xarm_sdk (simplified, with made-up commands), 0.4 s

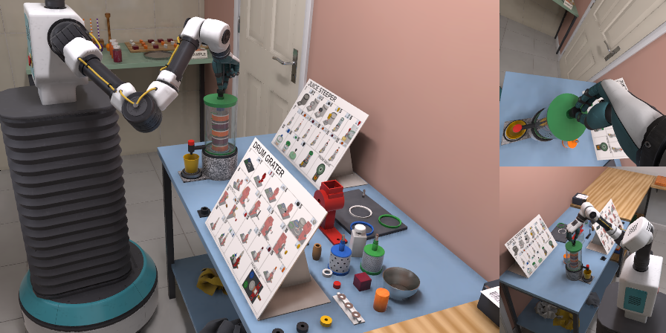R 458 -327 324, 2 1 -100, 65 76 2, 5, tips 14 37 124, 24 57 126, 6 58 126, -10 40 66, -22 39 60. Base. Camera -179 -1768 822, 41 79 -45, 89 -45 4
arm.set_servo_cartesian([458.0, -326.8, 324.1, 178.6, 0.7, 139.7])
arm.set_gripper_position(47)
arm.move_thumb(14.5, 37.2, 124.2)
arm.move_index(24.1, 57.5, 125.7)
arm.move_middle(6.3, 57.6, 125.7)
arm.move_ring(-10.2, 40.1, 66.2)
arm.move_little(-21.6, 39.1, 60.1)
base.move(0.0, 0.0, 0.0)

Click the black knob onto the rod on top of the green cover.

arm.set_servo_cartesian([458.5, -327.0, 329.8, 178.5, 0.6, 139.8])
arm.set_gripper_position(50)
arm.move_thumb(15.4, 36.9, 124.4)
arm.move_index(23.5, 56.9, 125.0)
arm.move_middle(6.3, 57.3, 125.6)
arm.move_ring(-10.3, 40.9, 65.8)
arm.move_little(-21.2, 39.2, 60.3)
base.move(0.1, 0.2, 0.0)
